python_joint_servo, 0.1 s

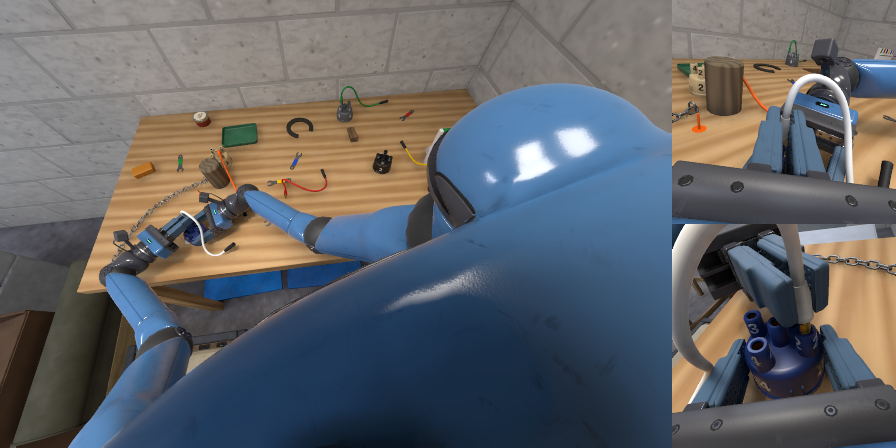R joints -18 30 52 72 -62 91, 610 153 31, 15 93 -33, 99 -16 0, 69. L joints 17 27 55 89 -91 82, 626 145 93, 27 -96 -1, -96 -27 -1, 11. Torso joints 617. Base. Camera 77 -38 721, 35 -27 -90, -60 -80 0
right.servo_j([-0.313, 0.528, 0.901, 1.264, -1.082, 1.589])
right.gripper.move(0.069)
left.servo_j([0.289, 0.470, 0.967, 1.558, -1.581, 1.428])
left.gripper.move(0.011)
torso.move(0.617)
base.move(0.000, 0.000, 0.000)

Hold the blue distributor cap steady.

right.servo_j([-0.315, 0.533, 0.881, 1.258, -1.075, 1.582])
right.gripper.move(0.055)
left.servo_j([0.289, 0.477, 0.948, 1.551, -1.580, 1.421])
left.gripper.move(0.000)
